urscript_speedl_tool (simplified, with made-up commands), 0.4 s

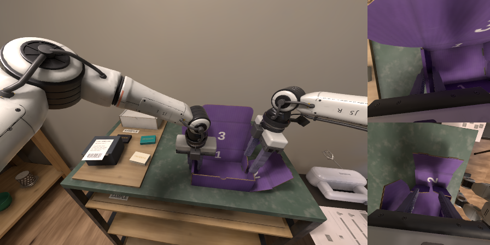R 252 412 344, -10 99 3, -13 2 -99, 66. L 45 460 359, 3 98 18, 99 -1 -12, 21. Base. Camera 1374, 0 57 82, 100 0 0

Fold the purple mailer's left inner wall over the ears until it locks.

right: speedl(in_tool([0.000, 0.000, 0.000, 0.00, 0.00, 0.00]), a=5)
right: rq_move(120)
left: speedl(in_tool([-0.001, -0.007, 0.001, 0.00, -0.02, 0.00]), a=5)
left: rq_move(238)
set_base([0.000, 0.000, 0.000])
